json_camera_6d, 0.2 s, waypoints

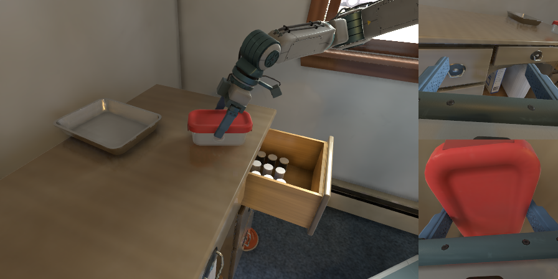R 25 -47 649, -44 74 52, 2 58 -81, 97. L 51 416 27, -65 -39 65, 75 -46 47, 110. Camera 1155, 2 -81 -58
{"right": {"position": [0.025, -0.047, 0.649], "rotation": [0.900, 0.343, 0.269, 0.020, 0.584, -0.812], "gripper": 0.097}, "left": {"position": [0.051, 0.416, 0.027], "rotation": [-0.112, -0.798, -0.592, 0.754, -0.457, 0.473], "gripper": 0.110}}

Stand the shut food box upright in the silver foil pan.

{"right": {"position": [0.023, -0.052, 0.645], "rotation": [0.900, 0.337, 0.278, 0.029, 0.589, -0.808], "gripper": 0.087}, "left": {"position": [0.051, 0.416, 0.027], "rotation": [-0.111, -0.798, -0.593, 0.754, -0.456, 0.473], "gripper": 0.110}}
